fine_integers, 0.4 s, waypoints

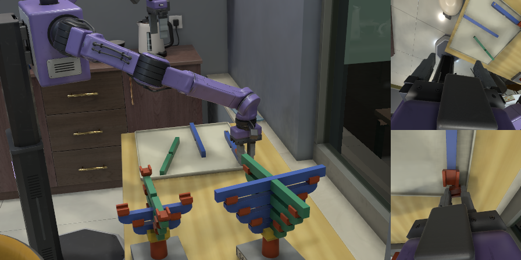R 549 -483 29, 0 0 -100, 100 -4 0, 26. L 421 -54 402, 0 0 -100, 0 -100 0, 94. Base. Camera -189 -1789 772, 36 85 -39, 91 -41 -4
54867,-48313,2923,-22614,-21783,-37,2572,42100,-5363,40204,31414,27,12,9400,0,0,0

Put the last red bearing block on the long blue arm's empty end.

54921,-48143,6145,-22567,-21857,-45,0,42088,-5335,40210,31413,28,14,9400,0,-2,-9
